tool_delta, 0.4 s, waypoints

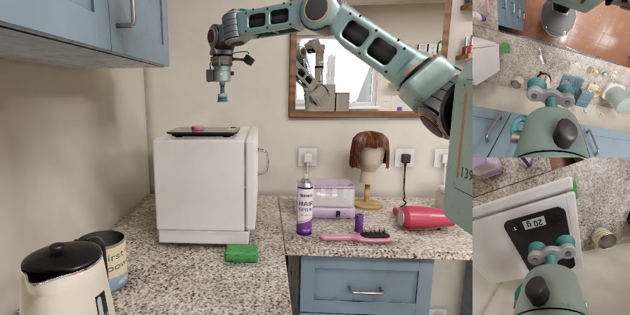R -42 27 1105, 0 100 1, -9 1 -100, 40. L 99 -278 513, 0 100 0, -8 0 -100, 40. Camera 474, 0 18 98, 100 1 0

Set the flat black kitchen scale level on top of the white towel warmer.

R518511482500501500500 L500499500
